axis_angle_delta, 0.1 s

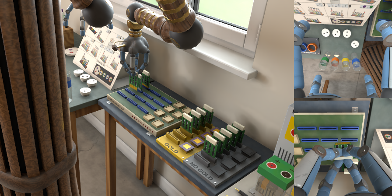R 596 71 128, 1 1 -100, 89 45 1, 8, tips 0 -14 177, 11 -4 176, -2 14 177, -13 4 177. L 597 348 296, 3 1 -100, 49 -87 0, 195, tips 0 110 179, 110 0 179, 0 -110 179, -110 0 179. Base. Camera -545 -709 791, 74 45 -50, 55 -84 5

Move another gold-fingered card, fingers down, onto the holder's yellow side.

right position: -2.0 -4.6 -0.1; rotation: -0.44 0.90 0.06 0.3; gripper: 0.0; thumb: 0.0 3.4 -2.7; index: -4.2 0.9 -3.9; middle: 0.3 -4.6 -4.2; ring: 4.7 -0.9 -4.4
left position: 0.0 -0.1 0.1; rotation: 0.86 -0.51 0.05 0.1
base: 0.0 0.0 0.0
